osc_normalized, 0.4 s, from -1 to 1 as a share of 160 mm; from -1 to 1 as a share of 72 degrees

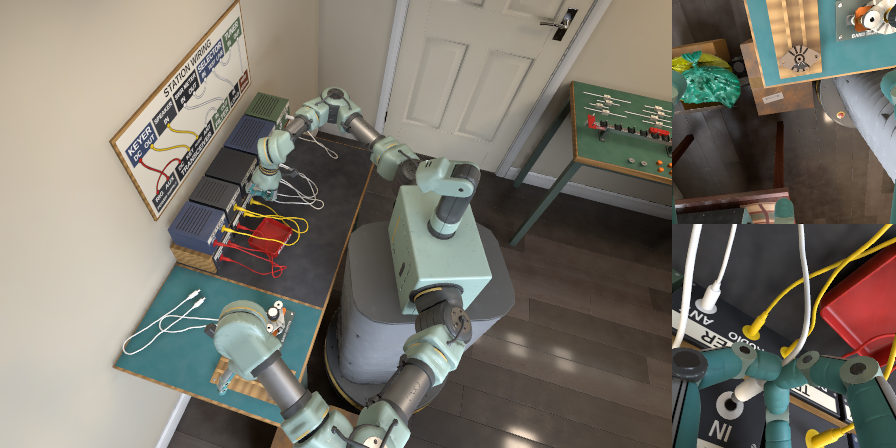R 490 -334 116, 21 -7 -98, 27 96 -2, 0, tips 0 -10 132, -2 1 132, -12 1 132. L 458 281 310, 0 0 -100, 0 -100 0, 142, tips 0 82 147, 71 -41 147, -71 -41 147. Base. Camera 352 508 1190, -8 -55 -83, -100 6 5

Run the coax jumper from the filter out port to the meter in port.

[0.021, -0.013, 0.020, 0.000, 0.000, 0.000, 1.00, 0.000, 0.000, 0.000, 0.000, 0.000, 0.000, 0.000, 0.000, 0.000, 0.000, 0.000, 0.000, 0.000, 0.000, 0.000, -1.00, 0.000, 0.000, 0.000, 0.000, 0.000, 0.000, 0.000, 0.000, 0.000, 0.000, 0.000, 0.000]
